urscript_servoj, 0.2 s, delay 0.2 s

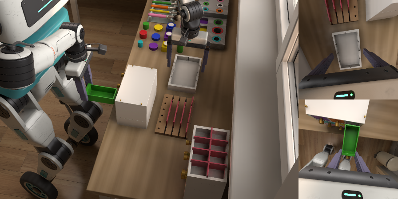R joints 108 22 -114 131 -91 66 92, 295 -65 117, 5 2 -100, 25 -97 0, 49. L joints 93 39 -112 78 -83 71 -38, 538 265 58, 0 0 -100, -97 -24 0, 124. Torso joints 346. Base. Camera 871 -745 1090, -28 58 -76, 90 44 0
servoj([1.8858, 0.3857, -1.9870, 2.2823, -1.5909, 1.1600, 1.6024]) # right
rq_move(157) # right
servoj([1.6173, 0.6830, -1.9565, 1.3649, -1.4533, 1.2309, -0.6718]) # left
rq_move(9) # left
set_torso([0.346])
set_base([0.000, 0.000, 0.0000])

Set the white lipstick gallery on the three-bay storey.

servoj([1.8678, 0.3799, -1.9855, 2.1951, -1.5718, 1.1631, 1.5207]) # right
rq_move(177) # right
servoj([1.5541, 0.6617, -1.9648, 1.3262, -1.4777, 1.1763, -0.6780]) # left
set_base([0.000, 0.000, 0.0001])
